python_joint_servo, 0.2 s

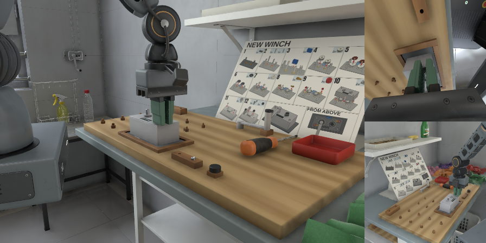R joints 6 10 131 0 39 -110, 387 -32 88, 0 0 -100, -97 -25 0, 8. Torso joints 449. Camera 234 -589 219, 33 92 -24, 94 -34 0
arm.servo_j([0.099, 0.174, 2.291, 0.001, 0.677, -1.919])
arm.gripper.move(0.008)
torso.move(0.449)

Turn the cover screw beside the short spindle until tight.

arm.servo_j([0.099, 0.159, 2.311, 0.001, 0.671, -1.422])
arm.gripper.move(0.000)
